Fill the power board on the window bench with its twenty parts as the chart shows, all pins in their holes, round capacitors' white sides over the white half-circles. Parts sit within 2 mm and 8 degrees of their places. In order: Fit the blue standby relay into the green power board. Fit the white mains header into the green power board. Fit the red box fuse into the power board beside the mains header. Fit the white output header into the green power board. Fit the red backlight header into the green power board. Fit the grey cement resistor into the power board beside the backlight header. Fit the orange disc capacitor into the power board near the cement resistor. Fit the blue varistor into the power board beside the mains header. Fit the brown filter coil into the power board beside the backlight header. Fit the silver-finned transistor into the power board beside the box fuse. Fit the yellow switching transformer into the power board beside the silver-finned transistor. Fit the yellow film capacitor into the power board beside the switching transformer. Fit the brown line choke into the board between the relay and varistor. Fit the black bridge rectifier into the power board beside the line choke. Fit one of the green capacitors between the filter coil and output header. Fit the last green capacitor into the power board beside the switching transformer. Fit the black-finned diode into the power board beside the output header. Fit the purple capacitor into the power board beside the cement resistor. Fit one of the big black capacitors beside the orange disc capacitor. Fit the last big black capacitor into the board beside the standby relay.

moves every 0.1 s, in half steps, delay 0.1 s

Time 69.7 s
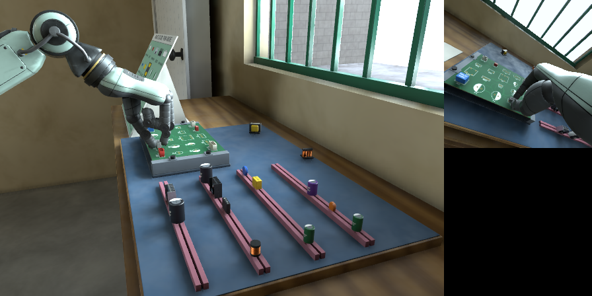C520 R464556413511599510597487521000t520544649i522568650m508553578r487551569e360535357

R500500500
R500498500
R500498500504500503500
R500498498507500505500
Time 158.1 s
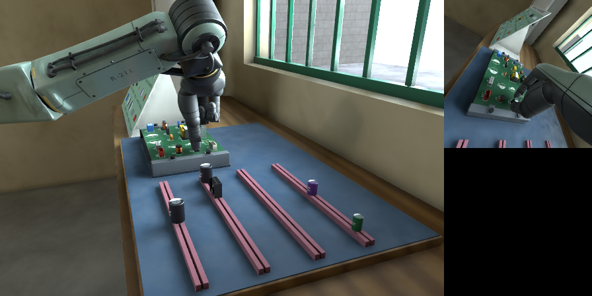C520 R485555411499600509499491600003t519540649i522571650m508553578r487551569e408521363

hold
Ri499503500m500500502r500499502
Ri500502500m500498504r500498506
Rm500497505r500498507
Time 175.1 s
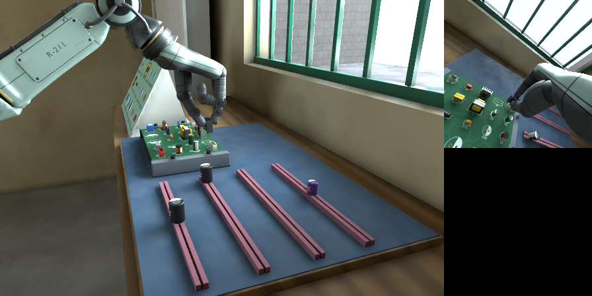C520 R490547420512599504596487523000t520543648i521571650m508553578r487551569e385530370

R498530512
R500520498
hold
hold
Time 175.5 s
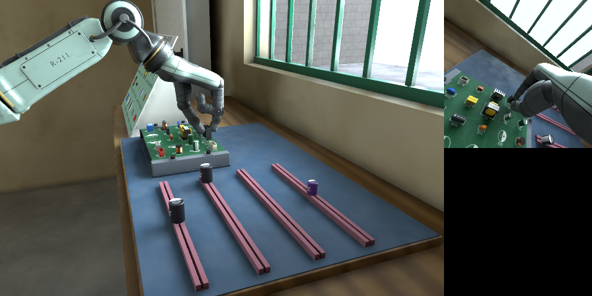C520 R489552423512599505596487523000t520543648i521571650m508553578r487551569e384530370

hold
hold
R498502498
R498506498
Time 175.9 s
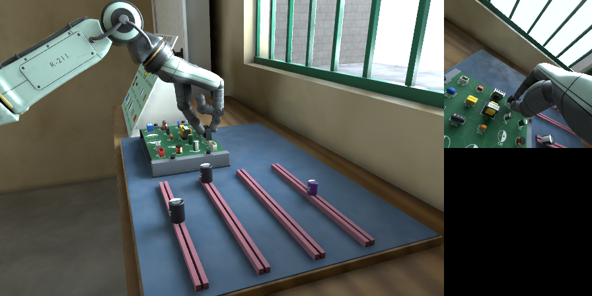C520 R489552423512599505596487523000t520543648i521571650m508553578r487551569e383530370

R500506500
R500504500
hold
hold
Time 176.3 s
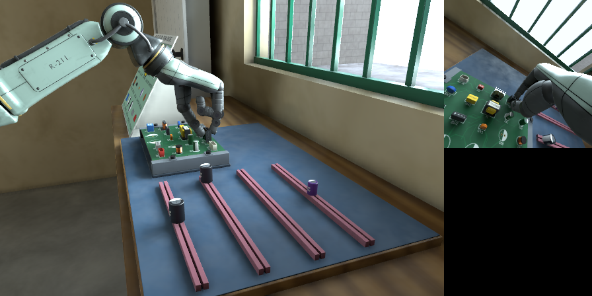C520 R489553423512599505596487523000t520543648i521571650m508553578r487551569e383531369

R500500500
hold
R500502500
R500504500t500504499i500496499
Rt500501500i500499500
Rt500499500i500501500
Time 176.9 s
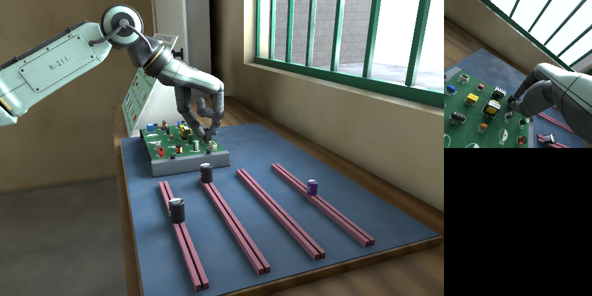C520 R489554423512599505596487523001t520542648i521571650m508553578r487551569e383531369

hold
Rt500499500i500501500
Rt500499500i500501500
Rt500498500i499502500
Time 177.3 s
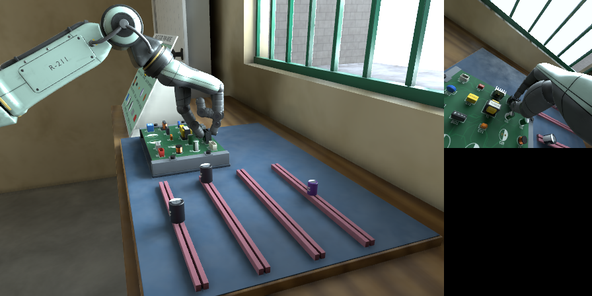C520 R489554423512599505596487523003t520541649i521572650m508553578r487551569e383531369

Ri500502500
Rt500498500m500500502r500499503
Rt500498500i500501500m500501505r500499506
Rt500498500m500500506r500498508
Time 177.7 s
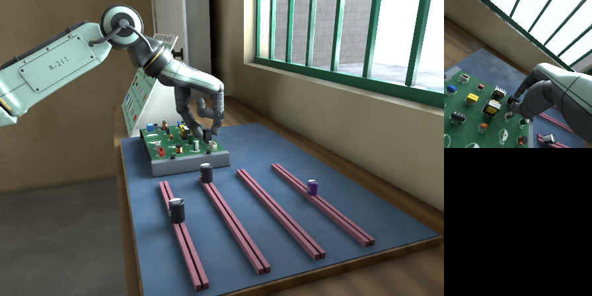C520 R489554423512599505596487523006t519539648i521575650m508553580r487550572e383531369

R502500500
Rr500499504
R502500500m500500503
Rr500500502
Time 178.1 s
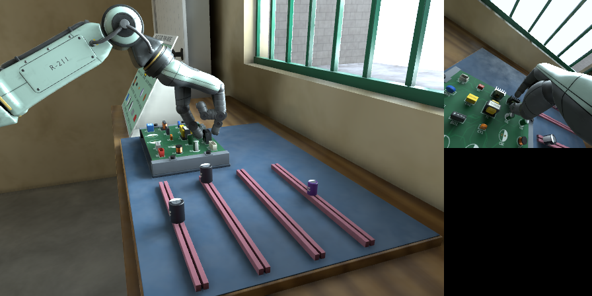C520 R489554423512599505596487523007t519537648i521575650m508553584r487549579e383531369

hold
Rm499500503
R500496500
R505480495500504500500
R512464488500512500500t500498500i499502500m500499502
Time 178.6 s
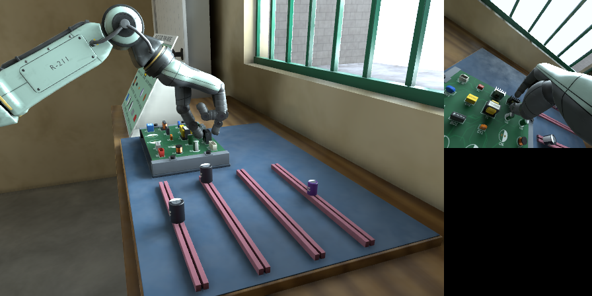C520 R489553423512599505597487522007t519538648i521575650m508553588r487549580e384530370

R533466464500532502500t500495500i499505500
R555478439499554504500t500495500i499505500
R569490425499566504500
R574496422497572504500
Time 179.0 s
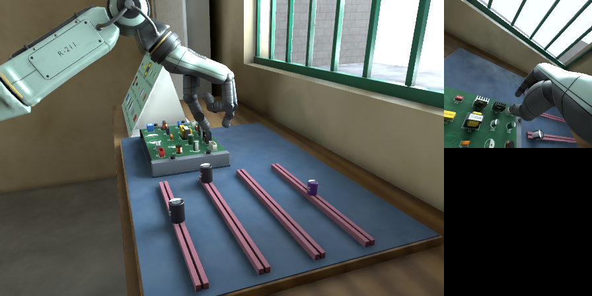C520 R498547413512599502599489493014t519533648i520579650m508552590r487549580e393527373

R576500420498574502500
R574500420498572502500
R570500423500568502500
R569498427500566502500
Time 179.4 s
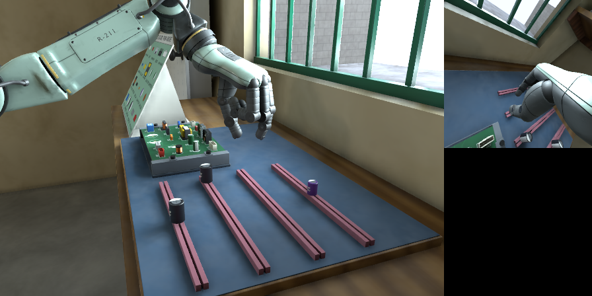C520 R514547395508600497581491443014t519532648i520580650m508552590r487549580e410518378

R562500436500558502500
R552502445500548502500
R546504450500544502500
R538506457500540500500
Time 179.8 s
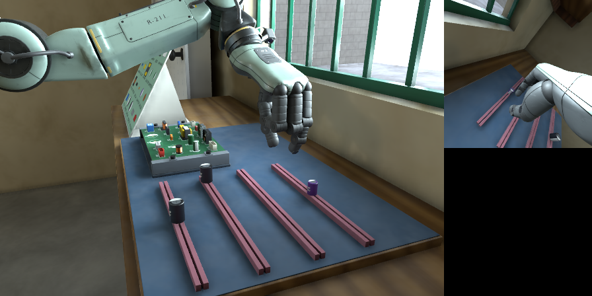C520 R527547382504600495551493415014t519532648i520580650m508552590r487549580e427504380

R532512462500532500500
R529518470500526500500
R524522475500522500500
R512526484500514500500
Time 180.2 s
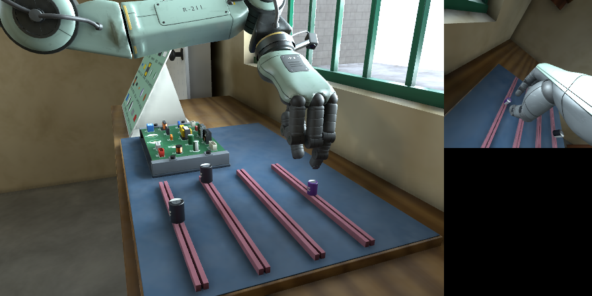C520 R534551374503600494530494405014t519532648i520580650m508552590r487549580e438491380

R505524493500506500500
R500514498
hold
hold
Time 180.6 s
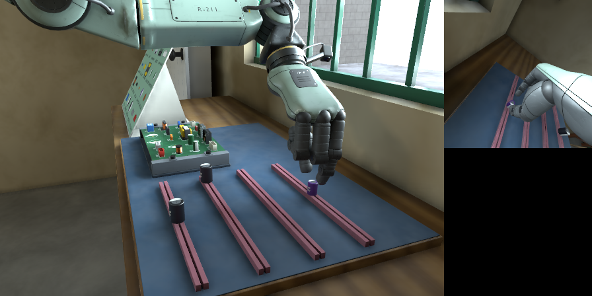C520 R535555372502600494525494403014t519532648i520580650m508552590r487549580e440489380

hold
R500508500
R498514500500502500500t500501500
R498518500i500499500
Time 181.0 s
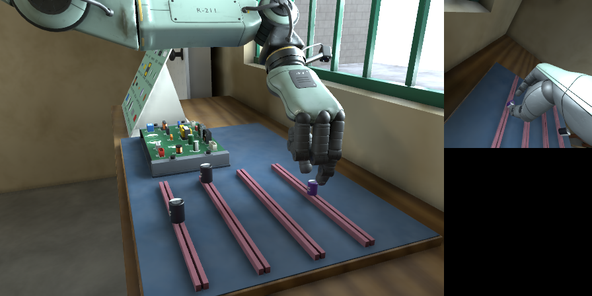C520 R535556372502600494525494403014t519532648i520580650m508552590r487549580e440488380

R500518500t500502500
R500514500t500501500
R500510500t501504499i501496499m500500498r500500499
Rt500501500i500499500m500500499r500499500
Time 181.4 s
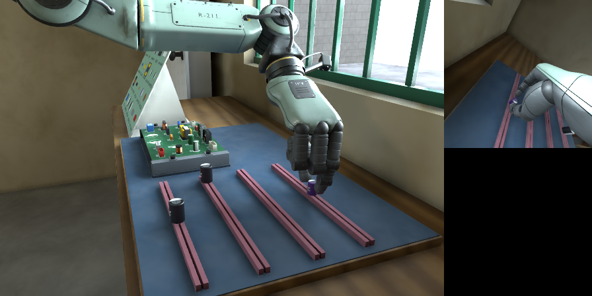C520 R535559372502600494524494403012t519534648i520579650m508552590r487549580e441487380

Rt500499500
Rt500502500i500498500m500500499r500500499
Rt500500501i500499500m500500501r500501500
Rt500503500i500496500
Rt500504500i500497500r500500501
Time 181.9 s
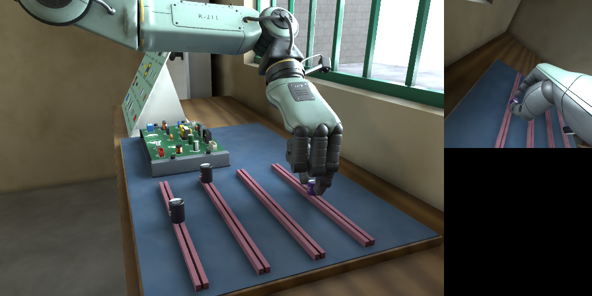C520 R535560372502600494524494403009t520536649i521576650m508552589r487549579e441487380

Rt500505500i500496500
Rt500504500i501496500
Rt500504500i501496500
Rt500502499i500498499
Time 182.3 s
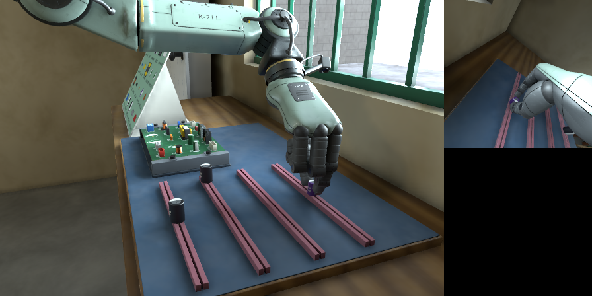C520 R535560372502600494524494403003t520540649i521572650m508552590r487549580e441487380

Rt500505498i500495498m500500497r500500497
Rm500499496r500500496
Rt501506499i501495499
Rt501506499m500500496r500500497
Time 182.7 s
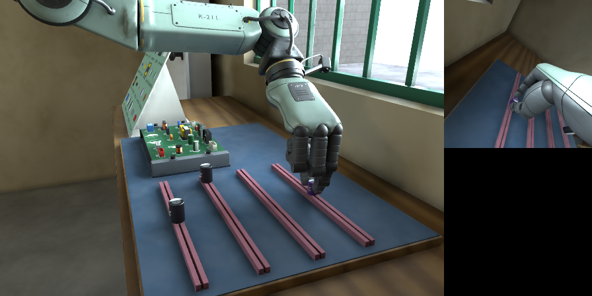C520 R535560372502600494524494403002t519540648i521571650m508552587r487549577e441487380

Rm500500496r500500497
Rm500500496r500500497
Rm500500496r500500497
Rm500500496r500501497
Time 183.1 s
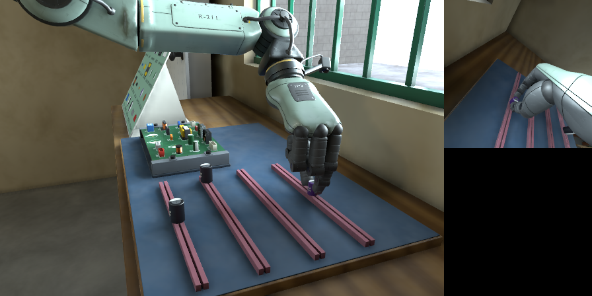C520 R535560372502600494524494403002t519541648i522572650m508552582r487549573e441487380

hold
R500496500m500501498r500501498
R500478502500498500500
R495460503500494500500
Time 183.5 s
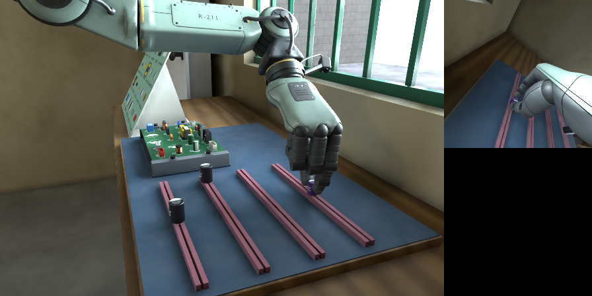C520 R535559372502600494524494403002t519541648i522572650m508553578r487550570e440488380

R489460507500484500500
R484470510500478500500
R482476514500476500500
R482476514500474500500
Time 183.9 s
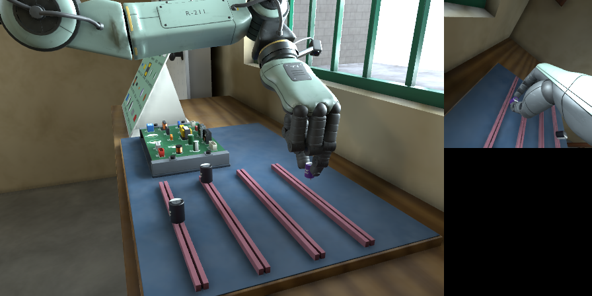C520 R532551374503600495536494407002t519541648i522572650m508553578r487550570e432499378

R480478513498472500500
R473484518500464500500
R468488524500456500500
R464492523500452500500
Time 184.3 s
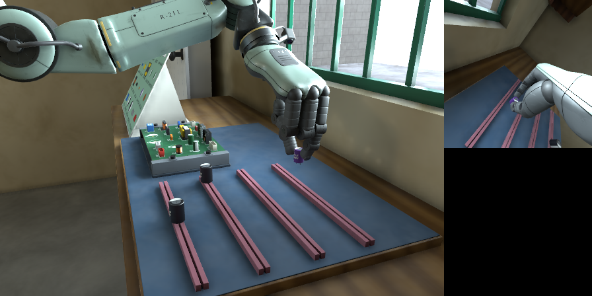C520 R527547378504600495558494419002t520541648i522572650m508553578r487550570e421510376

R460496529500442500500
R453498534500430500500
R448500537502426500500
R448500537502426500500
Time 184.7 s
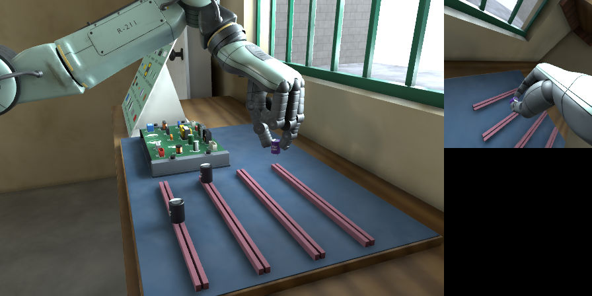C520 R518545385506600497589493455002t520541648i522572650m508553578r487550570e406521371

R449500535502426500500
R450502537502426500500
R450502537502426500500
R450500537502426502500
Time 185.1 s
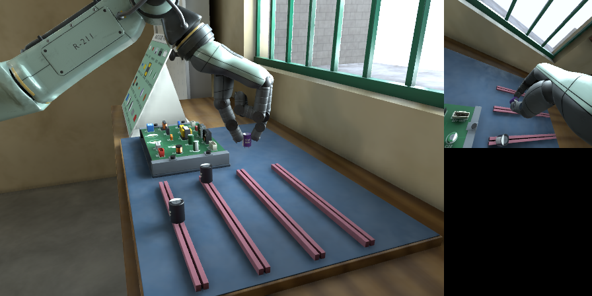C520 R506545393507600501599493509002t520541648i522572650m508553578r487550570e396527365

R449502535502426502500
R450502537504426503500
R450502537504424503500
R452500538502424502500
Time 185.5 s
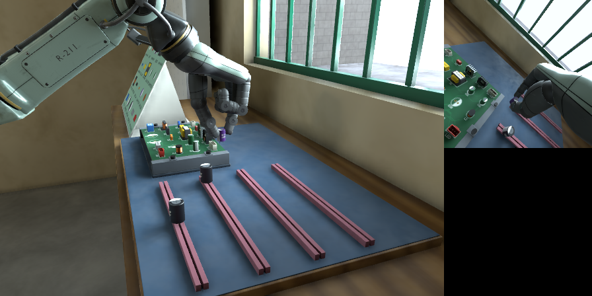C520 R495545401506600504579493561002t520541648i522572650m508553578r487550570e395527362

R450502537502426502500
R450502537501426504500t502505499r500501499
R450502537501426504500
R452506538501426504500
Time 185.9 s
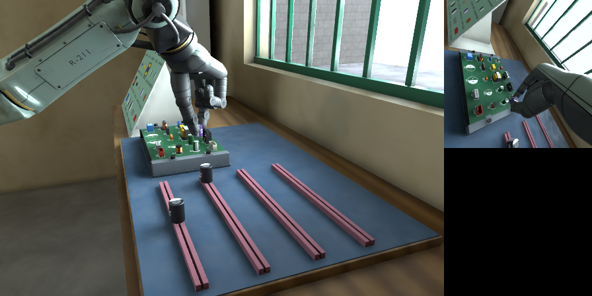C520 R484546410502600506533493594002t520541649i522572650m508553578r487551569e400525363

R454516538501428504500
R457524534501434504500
R471530522501458504500
R489530508499482504500
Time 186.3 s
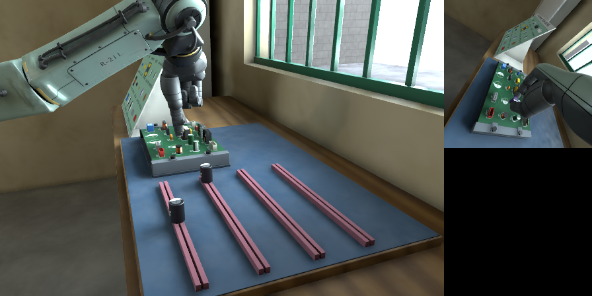C520 R474550417498600507484493598002t521541649i522572650m508553578r487551569e406522366

R496518501500494502500
hold
hold
R500502500
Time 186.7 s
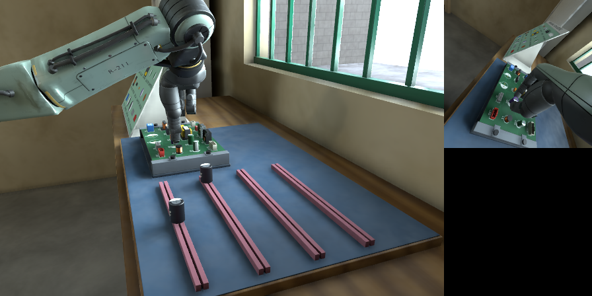C520 R473553418497600507479493598002t521541649i522572650m508553578r487551569e406522367

hold
R500500500500494500500
R500500500500490500500
R502504500
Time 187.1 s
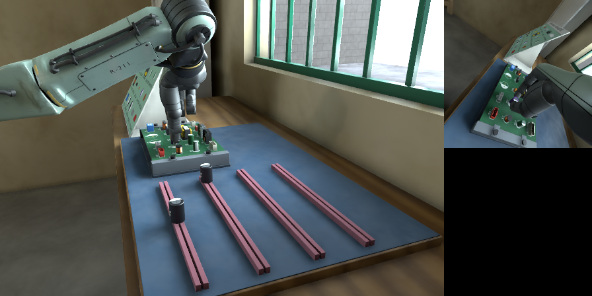C520 R473553418497600507476493597002t521541649i522572650m508553578r487551569e407522367

R502508500
hold
hold
hold
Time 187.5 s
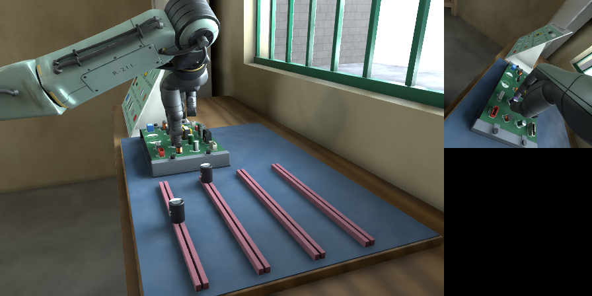C520 R473554418497600507475493597002t521541649i522572650m508553578r487551569e407521367

R500502500
R500504500t500504499i500496499
R500504500t500501500i500499500
Rt500499500i500501500
hold
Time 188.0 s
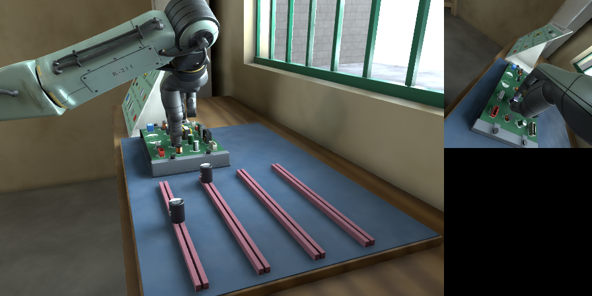C520 R473555418497600507475493597003t520540649i521572650m508553578r487551569e407522367

Rt500499500i500501500
Rt500499500i500501500
Rt500497500i499503500
hold
Rt500497500m500500502r500499503
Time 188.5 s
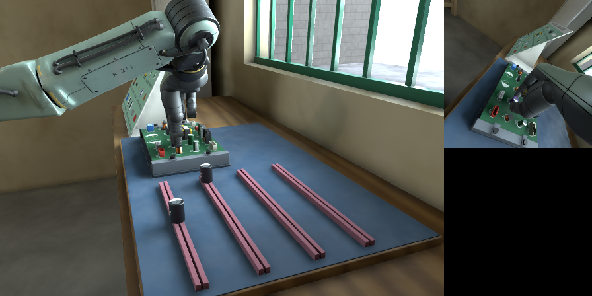C520 R473555418497600507475493597007t520538649i521575650m508553578r487551569e407522367

Ri500501500m500498505r500499506
Rm500499508r500498508
Rt499500500r500499506
Rm500501505r500499505
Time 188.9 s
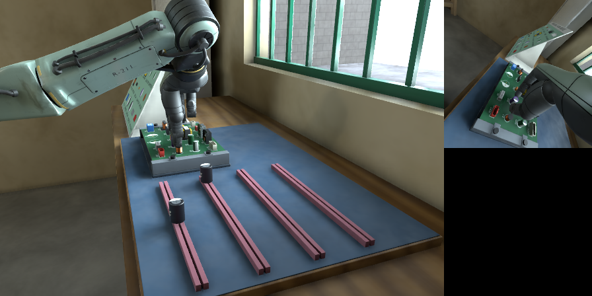C520 R473555418497600507475493597009t520536649i521577650m508551584r487549576e407522367

hold
Rm500500503
Rm500500502
hold
R500496500
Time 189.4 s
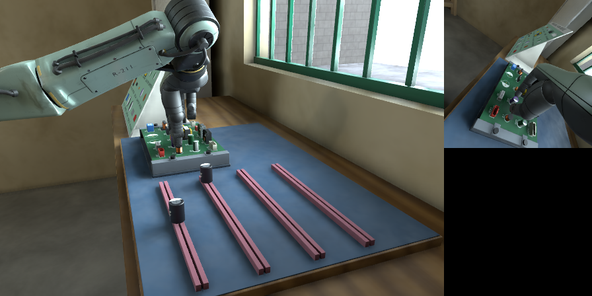C520 R473555418497600507475493597009t519536649i521577650m508552589r487548579e407522367

R501480496500506500500
R502466488500516500500t500499500i499501500
R502468472500538500500t500495500i499505500
R504478456500560500500t500493500i499506500
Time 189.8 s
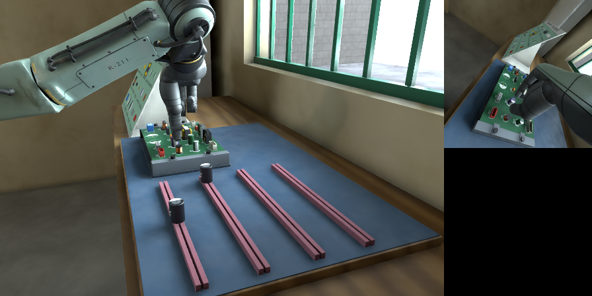C520 R474549415498600507490493599011t519535649i520578650m508552589r487548579e404523365

R505488448500568500500
R505494448500570500500
R505498450500572500500
R505500450498572500500i500501500
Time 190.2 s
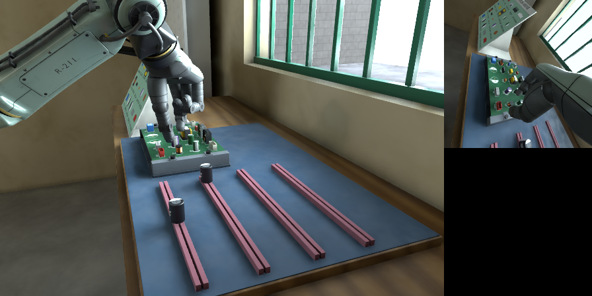C520 R475547404501600508542493590019t519529649i520582650m508552589r487548579e390530360

R507500450498570500500
R507502449498572500500
R505502448498572500500
R505500450498570498500
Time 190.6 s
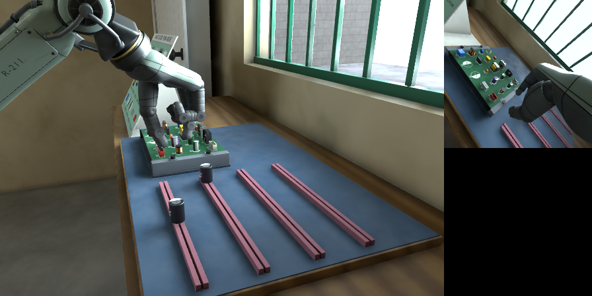C520 R476547392504600506583494555020t519529649i520583650m508552589r487548579e377533358

R507500450496570497500
R507502450496572499500
R507502450498572502500
R509500451498572500500
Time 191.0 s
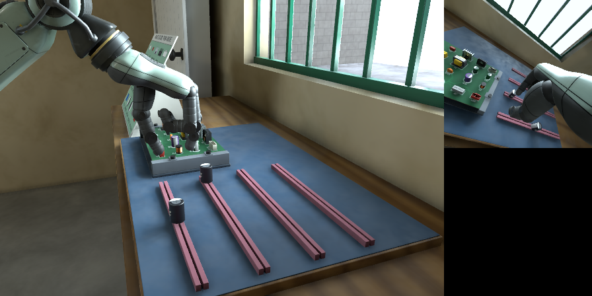C520 R478547381506600503600494505020t519529649i520583650m508552589r487548579e371534358

R507500450496570499500
R507502450496570501500
R507502450498572502500
R509502451498572502500
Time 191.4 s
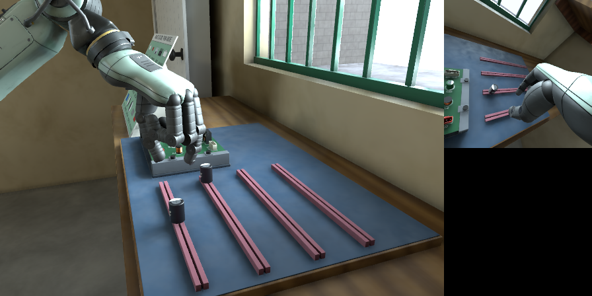C520 R479547370506600499588494453020t519529649i520583650m508552589r487548579e375533360

R509504451498572502500
R509506451498572502500
R509510451498572502500
R508514455498566502500
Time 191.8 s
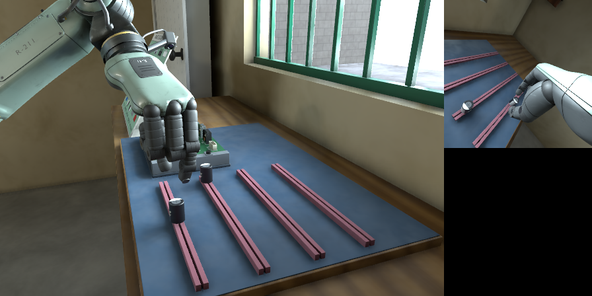C520 R481549359504600497550495414020t519529649i520583650m508552589r487548579e385531363

R505520466497548504500
R503524482497526504500
R501516494498510502500
R500504498
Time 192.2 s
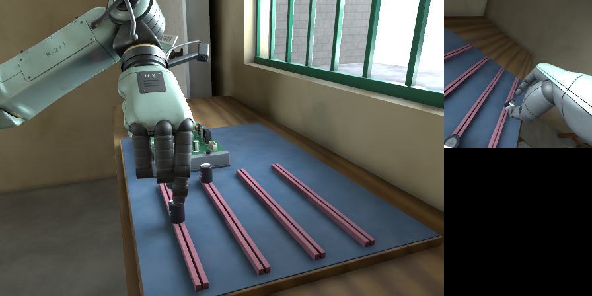C520 R482553354502600495528495404020t519529649i520583650m508552589r487548579e391529364

R500500500500500500500
R500500500
R500502500t500501500
R498508500500502500500
R496514499i500498500
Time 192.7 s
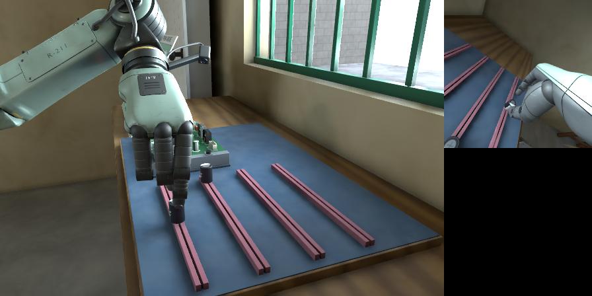C520 R482554354502600495527495404019t519530649i520583650m508552589r487548579e390529364

R498518500t500501500i500499500
R500520500t500502500i500497500
R500516500
R500510500t501506499i501493499m500500498r500500498
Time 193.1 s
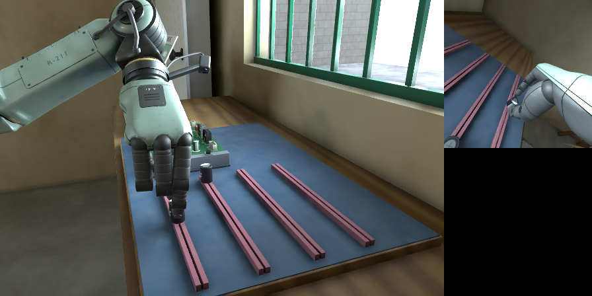C520 R481558354502600495527495404016t519531649i520581650m508552589r487548579e389529364

Rt500502500i500498500m499500500r500500501
Rt500503499i500496499r499500500
Rt500499500i500499500r500500501
Rt500503500i501496500
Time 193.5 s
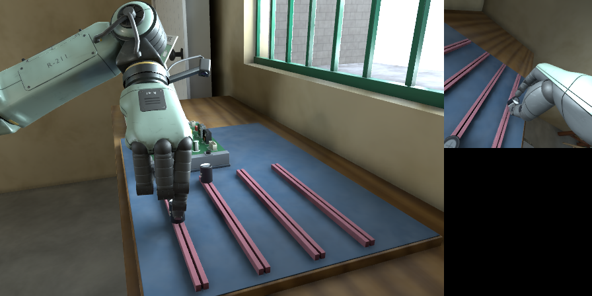C520 R481558354502600495527495404011t520535648i521577650m507552589r486548579e389529364

Rm500501501
Rt500503500i500496500
Rt499500500i500499500
Rt500504499i500496499m500500498r500500499
